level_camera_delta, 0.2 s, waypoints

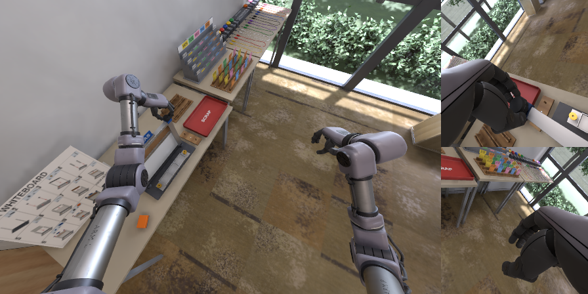R 399 538 278, 0 100 0, 0 0 100, 33, tips 15 23 124, 23 70 125, 5 71 125, -11 40 66, -27 37 59. L -265 567 454, -1 100 0, -87 -1 -49, 27, tips 15 -26 124, 22 -68 125, 5 -68 125, -12 -42 57, -28 -40 51. Base. Head 0 63. Camera 885, 0 89 45, 100 0 0

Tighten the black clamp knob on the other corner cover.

R500500500500500500501t500499500i500500500m500500500r500500500l500501500 L500499500499504499499t500501500i500499500m500499500r500501501l500501502 B500500500
